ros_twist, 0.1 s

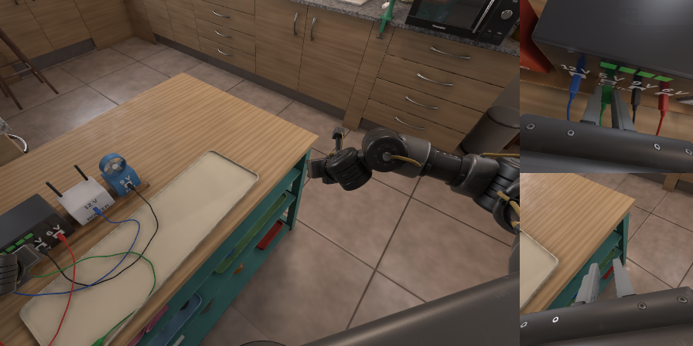R 572 -319 143, 70 -6 -71, -9 -100 0, 22. L 515 499 62, 51 37 -78, 60 -80 1, 16. Camera 124 -21 712, 62 -17 -77, -27 -96 0

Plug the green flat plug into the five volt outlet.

right_twist: {linear: {x: 0.000, y: 0.000, z: 0.000}, angular: {x: 0.00, y: 0.00, z: 0.00}}
right_gripper: {position: 0.022}
left_twist: {linear: {x: 0.017, y: 0.016, z: 0.001}, angular: {x: 0.00, y: 0.00, z: 0.00}}
left_gripper: {position: 0.000}
